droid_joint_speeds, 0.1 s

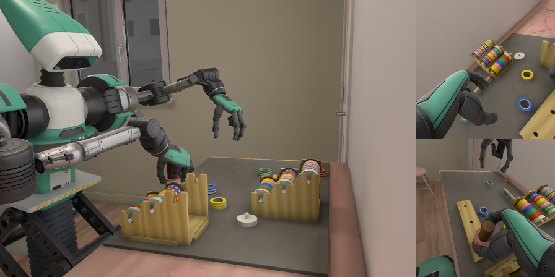R joints 87 34 -84 118 -100 51 -141, 364 103 942, -32 25 -91, 60 80 0, 42, tips 15 18 125, 24 75 126, 6 76 125, -10 43 56, -22 42 50. L joints 109 92 -86 121 95 -64 20, 453 307 1031, -4 -17 -99, -97 24 -1, 64, tips 15 -7 124, 24 -86 126, 7 -86 126, -10 -40 66, -22 -39 59. Torso joints 226. Base. Camera 878 -764 1260, -41 89 -20, 91 41 -4

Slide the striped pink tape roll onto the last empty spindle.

[-0.16, 0.00, -0.12, -0.07, -0.17, -0.14, -0.06, 0.59, 0.000, 0.000, 0.000, 0.000, 0.000, 0.000, 0.000, 0.000, 0.000, 0.000, 0.000, 0.000, 0.000, 0.000, 0.000, 0.00, 0.00, 0.00, 0.00, 0.00, 0.00, 0.00, 0.33, 0.000, 0.000, 0.000, 0.000, 0.000, 0.000, 0.000, 0.000, 0.000, 0.000, 0.000, 0.000, 0.000, 0.000, 0.000, 0.000, 0.000, 0.000, 0.00]
